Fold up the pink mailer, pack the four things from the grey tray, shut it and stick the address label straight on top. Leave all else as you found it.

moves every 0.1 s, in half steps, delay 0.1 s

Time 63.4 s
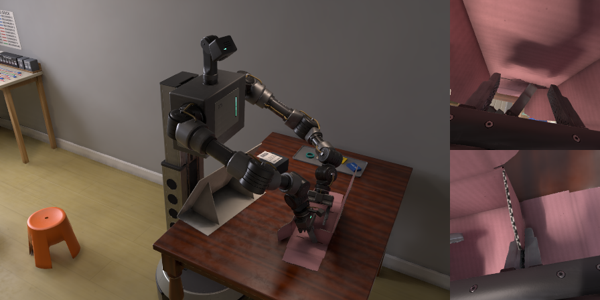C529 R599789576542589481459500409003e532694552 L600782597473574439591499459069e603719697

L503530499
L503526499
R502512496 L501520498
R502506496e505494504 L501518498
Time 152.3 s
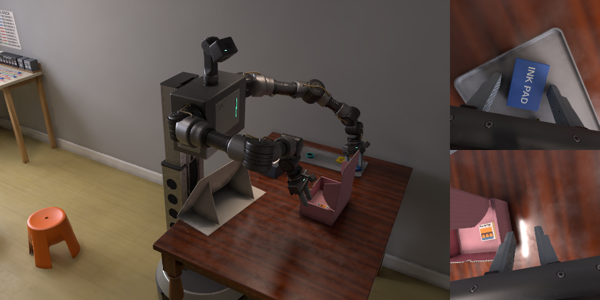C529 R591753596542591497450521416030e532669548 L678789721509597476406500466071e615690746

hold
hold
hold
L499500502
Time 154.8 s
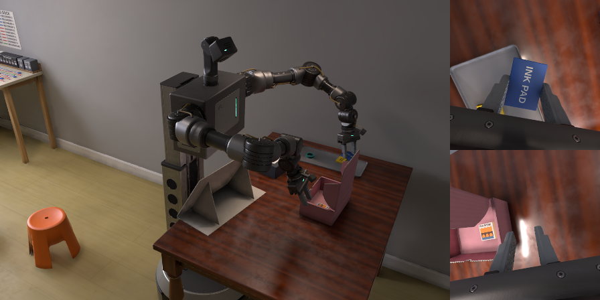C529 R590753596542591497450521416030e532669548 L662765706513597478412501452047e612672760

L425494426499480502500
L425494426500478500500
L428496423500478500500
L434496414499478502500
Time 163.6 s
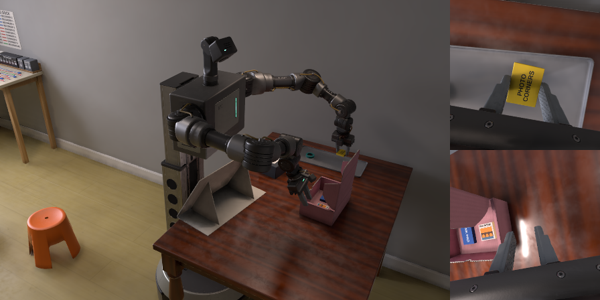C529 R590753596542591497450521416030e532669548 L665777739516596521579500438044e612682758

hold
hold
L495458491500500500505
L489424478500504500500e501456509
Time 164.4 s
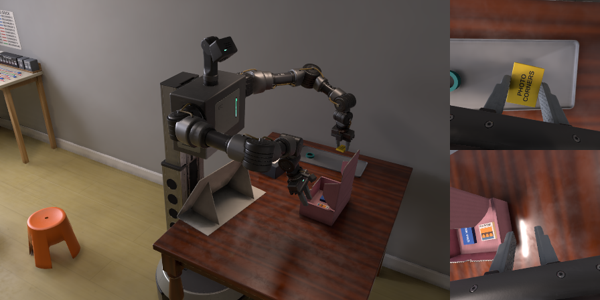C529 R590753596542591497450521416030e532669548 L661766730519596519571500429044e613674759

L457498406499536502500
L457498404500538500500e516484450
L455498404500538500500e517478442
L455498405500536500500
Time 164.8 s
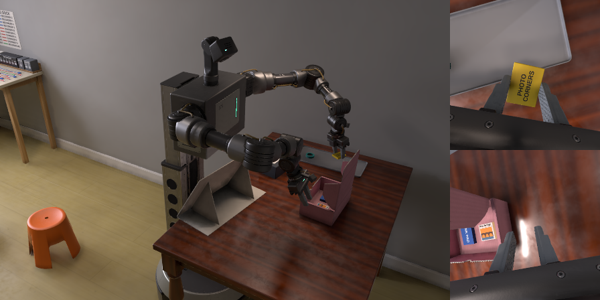C529 R591753596542591497450521416030e532669548 L651766710523596513548500412043e615673751

L455500405499536502500
L457498406499536502500
L457498406500536500500
L455498405500538500500
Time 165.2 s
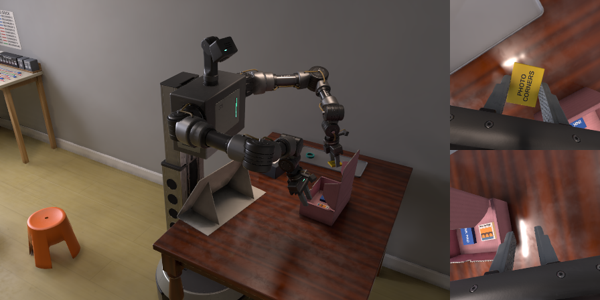C529 R591753596542591497450521416030e532669548 L641765689525597506523500403043e618672738

L455498405499538502500e506496429
L455498404499536502500e502492427
L457498406500536500500
L455500405500538500500
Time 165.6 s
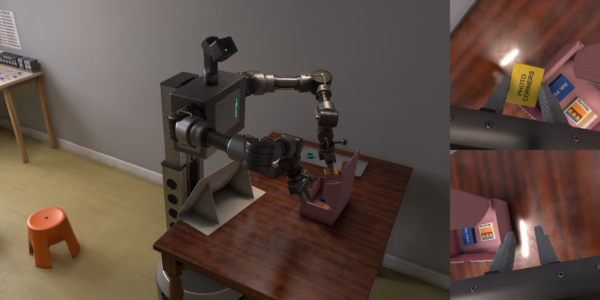C529 R590753595542591497450521416030e532669548 L632765669526597499495501400043e619671723

L457500406500536500500
L457498406498536499500
L455496405498536499500
L456500408500536500500
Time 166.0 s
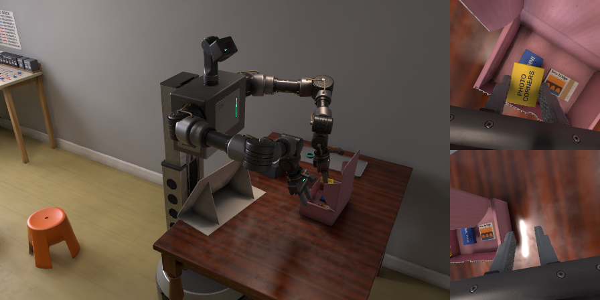C529 R591753595542591497450521416030e532669548 L622765648525597492467501405043e618672707

L465518418499532502500
L476542434499524502500
L492572462498514499500
L504590484
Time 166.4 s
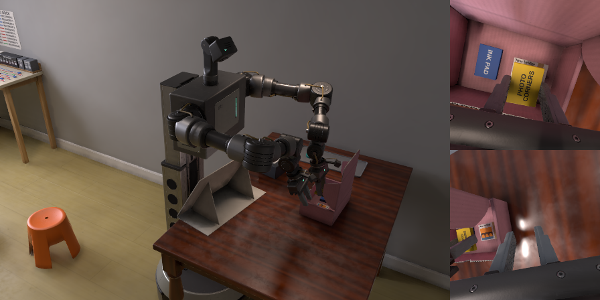C529 R590753595542591497450521416030e532669548 L614769631521597487447501416043e614676692

L507582499
L504560502
L501532503
L501510503501498498515
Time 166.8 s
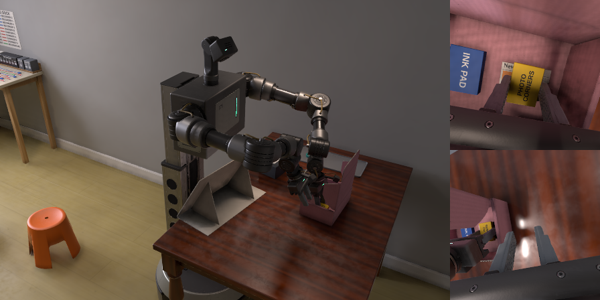C529 R591753596542591497450521416030e532669548 L614786628521597486444500417043e612688690

L501504503500498500511
hold
hold
hold
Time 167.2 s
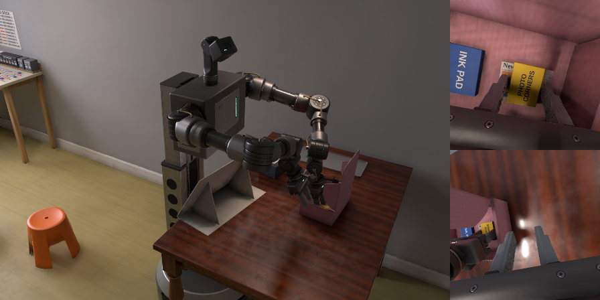C529 R590753595542591497450521416030e532669548 L614787628522597486445500417055e611689690

hold
L493456506
L484412513500500500516
L482396523
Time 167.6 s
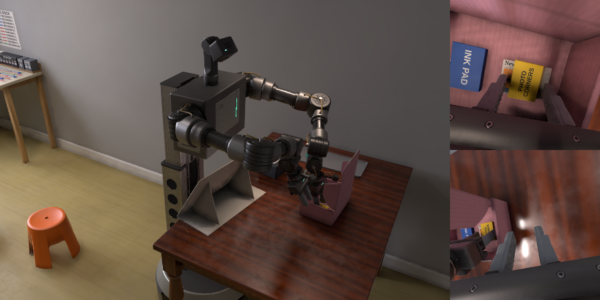C529 R591754595542591497450521416030e532669548 L614781629522597486445500416055e612687691

L483410536
L493440564502500501500
L505476593e521474580
L512496607e519484595
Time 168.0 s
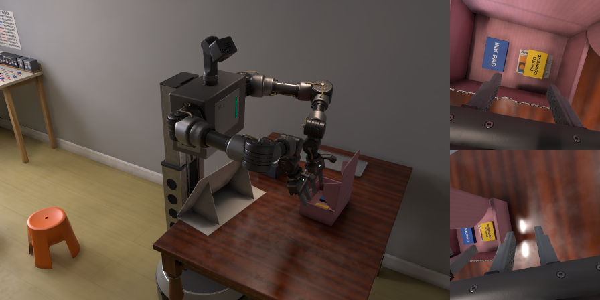C529 R590753595542591497450521416030e532669548 L611765640522597486445500417070e616674699

L512500611
L509500608
L509502608
L509502608
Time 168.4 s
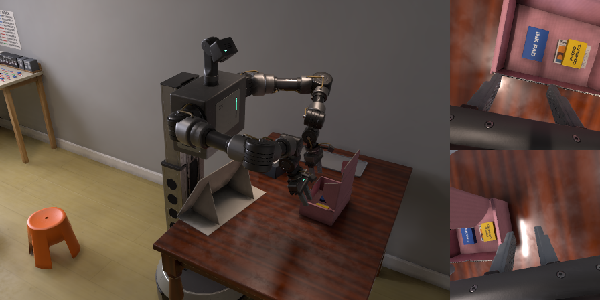C529 R591753596542591497450521416030e532670548 L614765664522597486445500417070e619673721

L510504606
L513504605
L510502606e471498616
L510502606
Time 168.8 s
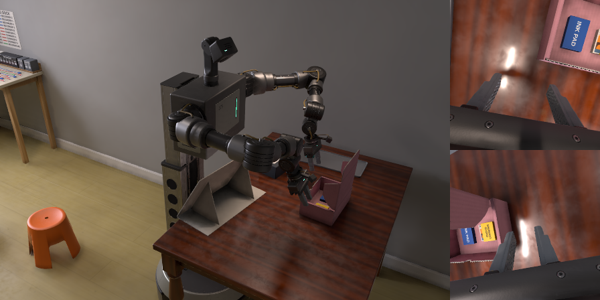C529 R591753596542591497450521416030e532670548 L617766687522597486445500417070e616674747

L510502606
L511502609
L511502609
L510502606
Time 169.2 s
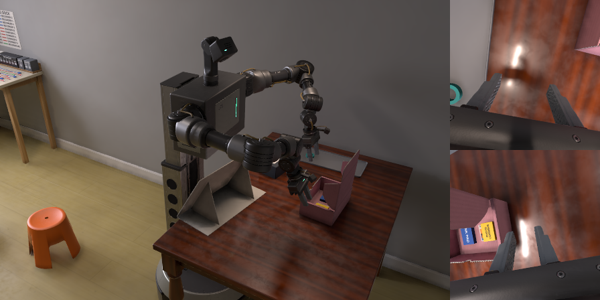C529 R590754595542591497450521416030e532669548 L619766707522597486445500417070e606674773

L510502606
L511502604
L510502606
L511502609
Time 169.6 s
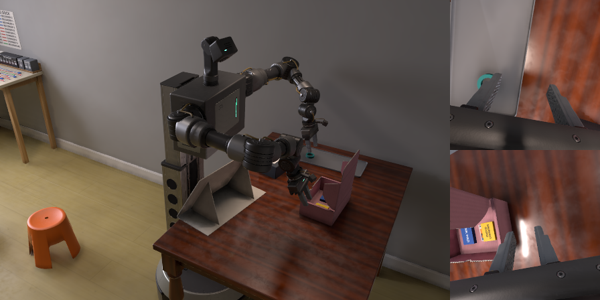C529 R590753596542591497450521416030e532669548 L622767733521597486445500417070e589676794

L509502599
L505500561
L502500520
hold
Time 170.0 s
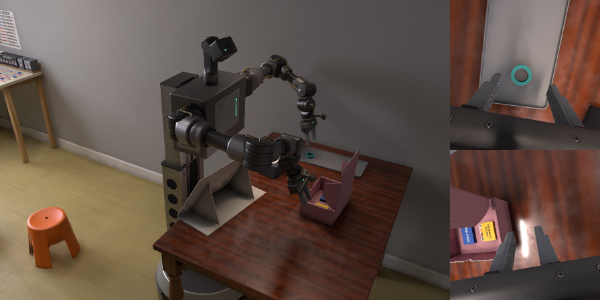C529 R590753596542591497450521416030e532669548 L623767751521597486445500417070e574677805

hold
hold
hold
L499536502
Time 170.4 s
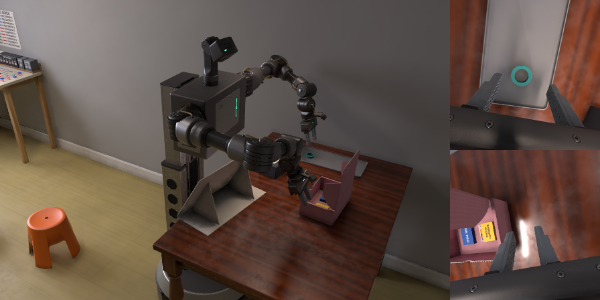C529 R591754595542591497450521416030e532669548 L624767750521597486445500417070e574677805

L501570503
L502580505
L502572505
L500560504
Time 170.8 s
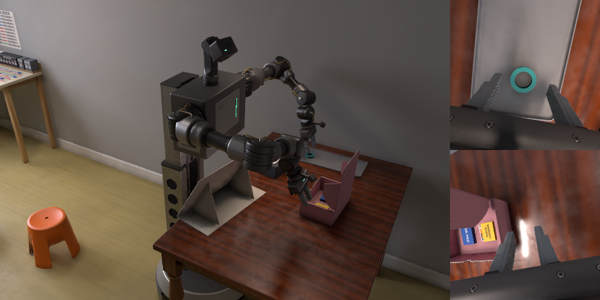C529 R591754596542591497450521416030e532669548 L624781751521597486445500417070e578678802

L499546502
L498526499
hold
hold
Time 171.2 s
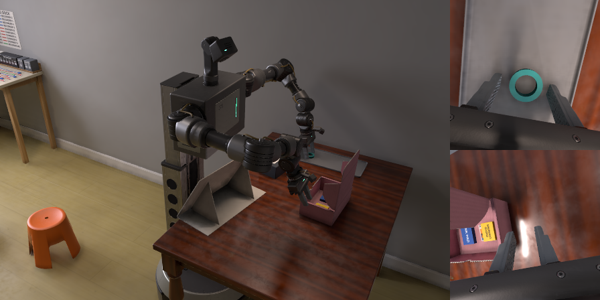C529 R591753596542591497450521416030e532669548 L624789751521597486445500417070e582680799

L500498500501500498472
hold
hold
hold
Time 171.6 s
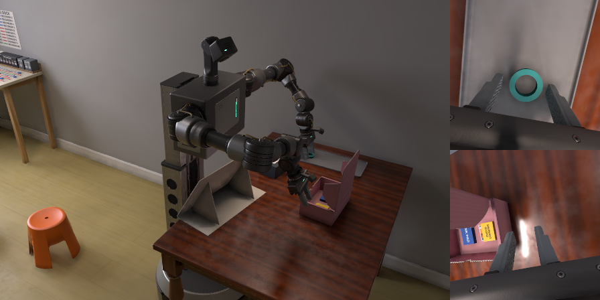C529 R590753596542591497450521416030e532669548 L624789751522597486445501417059e582680799

hold
hold
L500492500
L500456500
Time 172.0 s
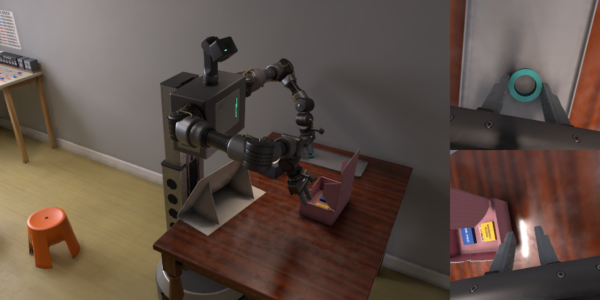C529 R590753596542591497450521416030e532669548 L624789751522597487445501417047e582680799

L498424499
L497442501
L498478499499500502500
hold
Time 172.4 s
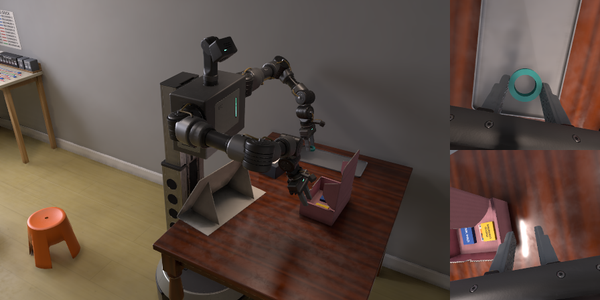C529 R590753596542591497450521416030e532669548 L624778751522597486445501417047e577678803

hold
hold
hold
L499458491
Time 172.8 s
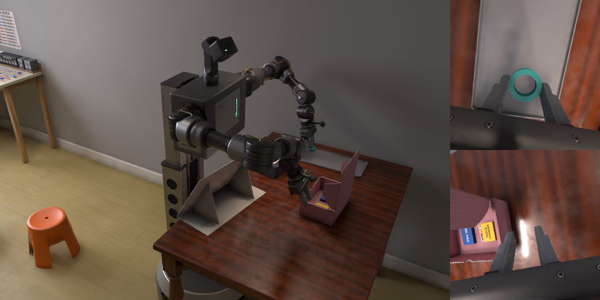C529 R591753596542591497450521416030e532669548 L624778751521597486445500417047e577678803

L501424477
L500438444
L502470412
L504490396e582496437
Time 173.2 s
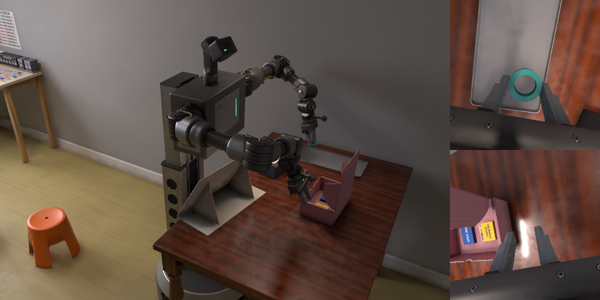C529 R590753596542591497450521416030e532669548 L624767743522597486445500417047e578677803

L504496391e585492425
L503496398
L501498399
L500498396
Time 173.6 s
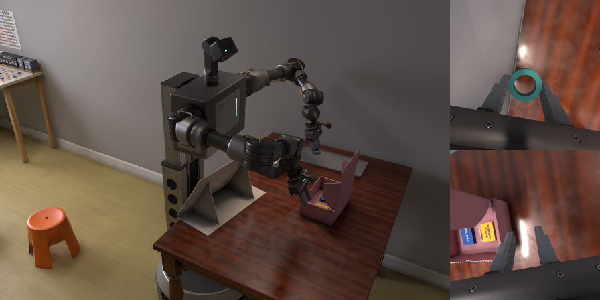C529 R591754595542591497450521416030e532670548 L625766720522597486445501417047e595676787

L501498394
L504498396
L504498396e554492397
L502498397
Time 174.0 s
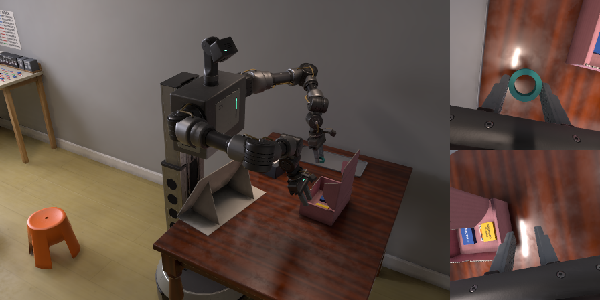C529 R591753596542591497450521416030e532669548 L625766697521597486445500417047e609676766

L502496397
L502496397
L502498397
L502498395
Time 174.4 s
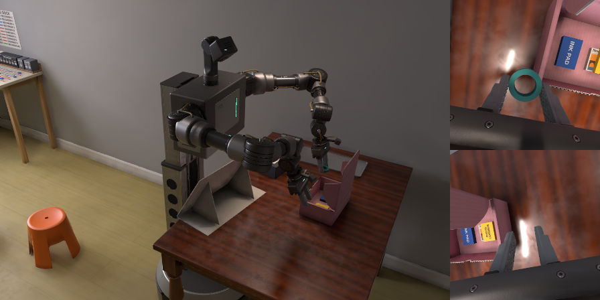C529 R590753596542591497450521416030e532669548 L625765675522597486445501417047e617675743

L502500397
L502512406
L505530415e497518414
L510560446e494536441
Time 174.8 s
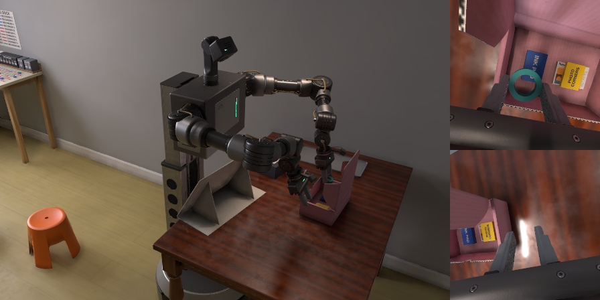C529 R590753595542591497450521416030e532669548 L625767653521597486445500417047e619677720

L511584479e493556471
L507582499e493556491
L503560503e494540498
L499534502
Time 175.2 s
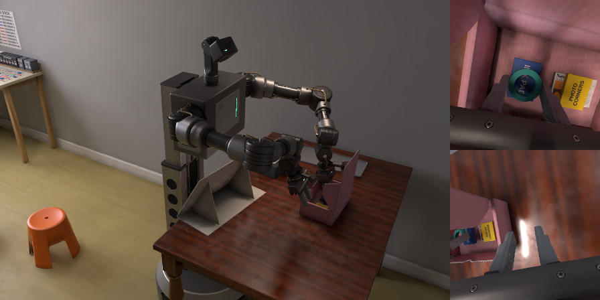C529 R591753596542591497450521416030e532669548 L627783648521597486445500417047e617686711

L499510502500500500514
L500500500500500500511
hold
hold
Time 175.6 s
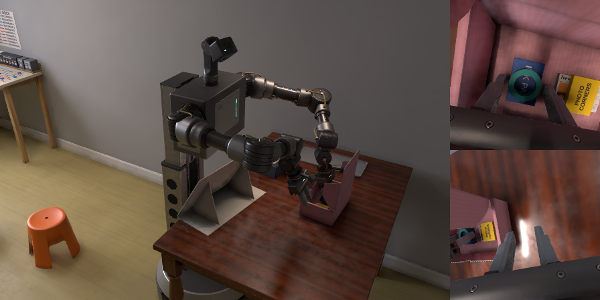C529 R590753595542591497450521416030e532669548 L627786648521597486445500417058e617689711

hold
hold
L492456503
L485416509
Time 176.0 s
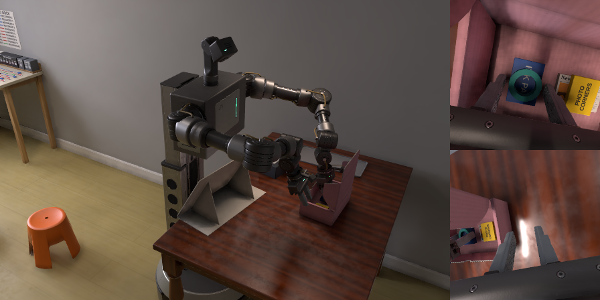C529 R590753596542591497450521416030e532669548 L627786648521597486445500417058e617689711

L485398511
L485408509
L491442505
hold
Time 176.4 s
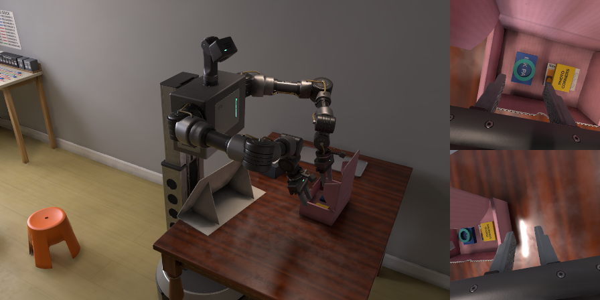C529 R590753596542591497450521416030e532669548 L624765650522596486445500417058e619677715

hold
hold
L505482524501514492484
L511464548502526484500e502468553
